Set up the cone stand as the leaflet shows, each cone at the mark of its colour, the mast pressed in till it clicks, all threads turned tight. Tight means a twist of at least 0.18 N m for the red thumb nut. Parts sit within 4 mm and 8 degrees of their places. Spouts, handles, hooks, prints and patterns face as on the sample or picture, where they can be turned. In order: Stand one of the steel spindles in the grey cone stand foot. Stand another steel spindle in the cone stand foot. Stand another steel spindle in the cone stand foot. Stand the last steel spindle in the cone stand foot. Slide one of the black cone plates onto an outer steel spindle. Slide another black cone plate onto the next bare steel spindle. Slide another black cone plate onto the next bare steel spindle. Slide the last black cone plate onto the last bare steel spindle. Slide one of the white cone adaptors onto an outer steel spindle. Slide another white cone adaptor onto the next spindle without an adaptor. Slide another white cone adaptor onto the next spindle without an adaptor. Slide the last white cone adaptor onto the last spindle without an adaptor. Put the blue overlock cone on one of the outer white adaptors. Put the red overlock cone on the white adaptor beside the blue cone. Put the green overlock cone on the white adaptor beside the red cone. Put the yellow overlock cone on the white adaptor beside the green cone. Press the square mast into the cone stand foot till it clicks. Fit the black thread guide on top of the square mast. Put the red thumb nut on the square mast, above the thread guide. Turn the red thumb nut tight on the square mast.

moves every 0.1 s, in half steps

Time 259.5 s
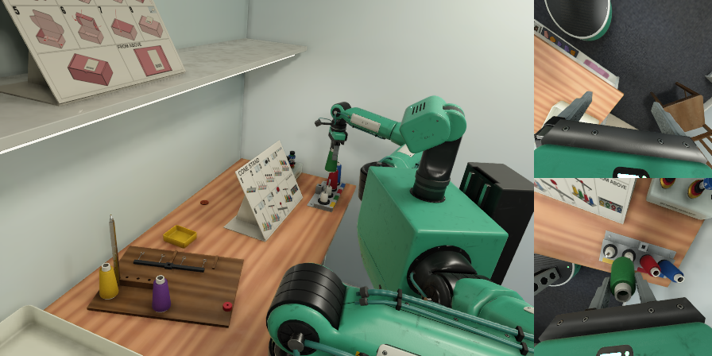C526 R589661654499600499493501600043e657615593 L518626324500600500507500400110e607578300

R514554535
R508550519e497520503
R502536504e497516503
R499518498e502512499
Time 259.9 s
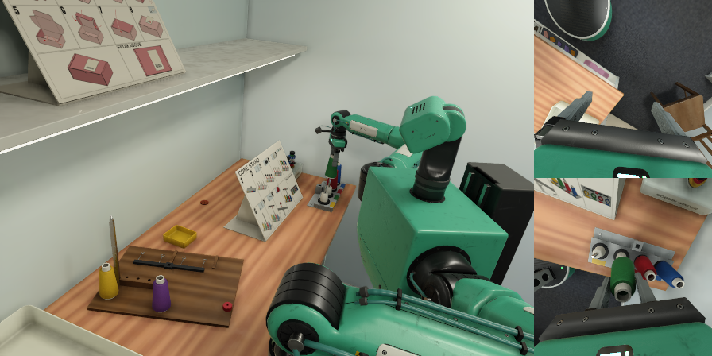C526 R591673661499600499493500600043e656619594 L518626324500600500507500400110e607578300

Re500502500
hold
hold
hold
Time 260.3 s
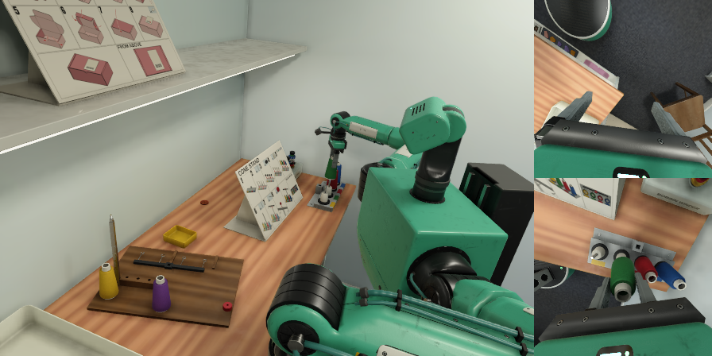C526 R591673661499600500493500600043e656619594 L518626324500600500507500400110e607578300

hold
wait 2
R501498497
R498498496
hold
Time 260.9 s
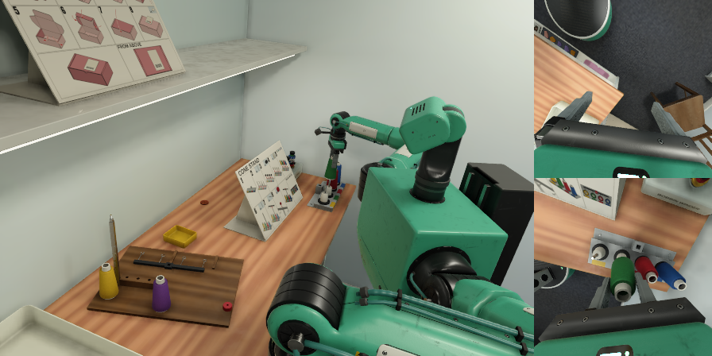C526 R591673661499600500493500600043e656619594 L518626324500600500507500400110e607578300

R501498497
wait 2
R503502497
R502506495
R503506497
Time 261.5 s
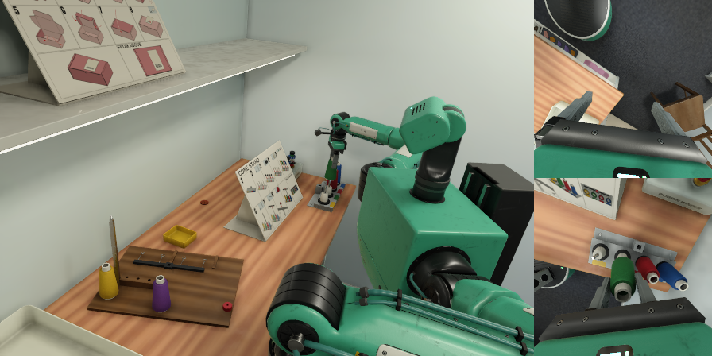C526 R591674660499600500493500600043e656619594 L518626324500600500507500400110e607578300

R502508499
R502512499
R502516499
R502528499
